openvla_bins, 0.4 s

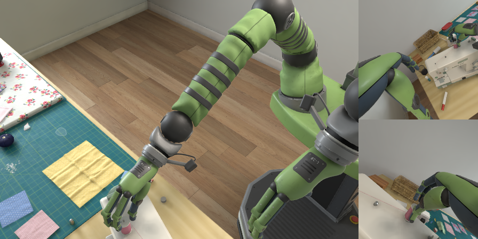R -126 236 761, -29 88 38, -61 14 -78, 38, tips 15 16 147, 23 68 145, 6 70 144. L 192 168 590, 3 71 70, 82 -42 39, 118, tips 15 27 141, 23 -110 144, 6 -110 144. Camera 1041, -3 -71 -70

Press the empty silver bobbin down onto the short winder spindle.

140 73 152 131 130 127 76 128 131 128 128 125 127 128 125 128 128 128 128 128 128 128 255 128 128 128 128 128 128 128 128 128
